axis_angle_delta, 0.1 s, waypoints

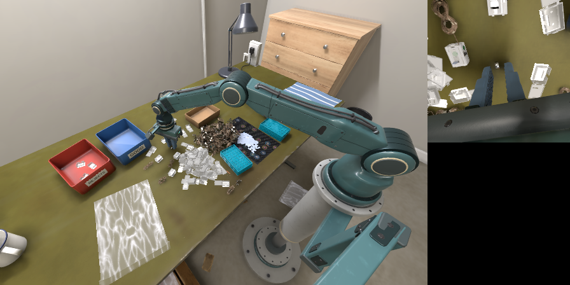R 593 245 760, 0 0 -100, 91 41 0, 19. Camera 78 448 1364, 49 -44 -75, -67 -75 0

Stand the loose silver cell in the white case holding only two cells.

position: 0.1 -0.1 0.0; rotation: 0.06 -0.40 0.91 0.7; gripper: 1.6
